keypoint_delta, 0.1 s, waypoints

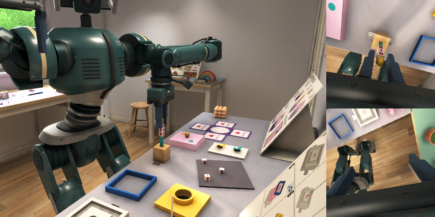R -296 4 476, 0 100 0, -62 0 -79, 110. L -5 246 743, 0 100 -1, -41 -1 -91, 25. Base. Camera 1199, 0 26 97, 100 0 0

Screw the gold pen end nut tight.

L500493500515501496484501503 B500500500
